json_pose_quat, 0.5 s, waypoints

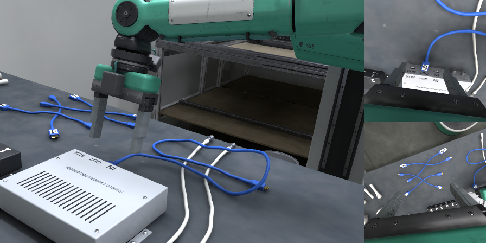R 515 -464 297, 0 0 -100, 0 100 0, 110. L 658 -184 69, 26 4 -97, -14 99 0, 84. Camera 1032 272 333, -72 -59 -36, -66 75 8
{"right": {"position": [0.515, -0.464, 0.297], "rotation": [0.001, 0.000, -1.000, -0.001], "gripper": 0.110}, "left": {"position": [0.658, -0.184, 0.069], "rotation": [0.131, -0.071, 0.989, 0.011], "gripper": 0.084}}

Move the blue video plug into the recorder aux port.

{"right": {"rotation": [0.000, 0.000, -1.000, -0.001]}, "left": {"position": [0.672, -0.181, 0.047], "rotation": [0.130, -0.076, 0.988, 0.012], "gripper": 0.059}}
